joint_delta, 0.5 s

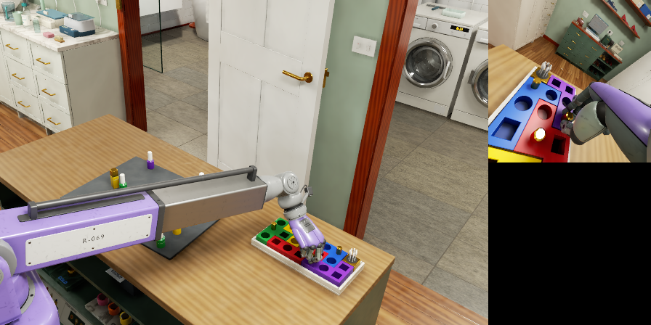R joints 2 80 285 -39 -79 97, 830 -137 53, 5 -1 -100, 0 -100 1, 6, tips 15 36 121, 23 59 122, 6 55 121, -8 28 64, -17 31 56. Torso joints 702. Base. Camera 9 -794 982, 55 66 -52, 78 -62 5

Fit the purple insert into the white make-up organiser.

R500500500499500500506t500498500i500506502m500503500l501500501 B500500500
